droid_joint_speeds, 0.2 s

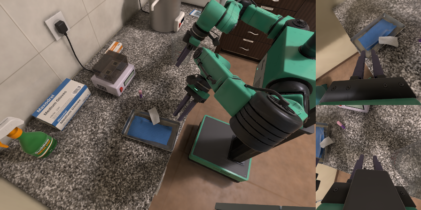R joints 91 26 -74 115 78 -90 78, 464 44 972, 34 23 -91, 20 -96 -17, 28. L joints -36 132 43 128 -98 98 123, 369 281 928, 28 64 -71, 87 -49 -9, 18. Torso joints 653. Camera 323 575 1485, 22 -47 -86, -91 -42 0

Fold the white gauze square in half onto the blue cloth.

[0.00, 0.00, 0.00, 0.00, 0.00, 0.00, 0.00, 0.65, 0.10, 0.06, -0.06, 0.16, -0.20, -0.21, -1.03, 0.74, 0.000]
